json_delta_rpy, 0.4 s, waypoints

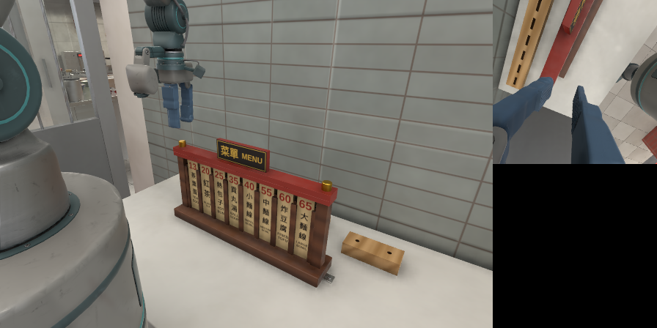R 384 269 334, -3 0 -100, -88 -47 3, 38. Base. Camera 102 -425 534, 54 74 -40, 80 -60 0

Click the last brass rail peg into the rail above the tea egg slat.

{"arm": {"position": {"x": -36.1, "y": -71.2, "z": 24.4}, "rotation": {"roll": -0.1, "pitch": -1.2, "yaw": -9.2}}, "base": {"forward": 0.0, "left": 0.1, "turn_left": 0.0}}
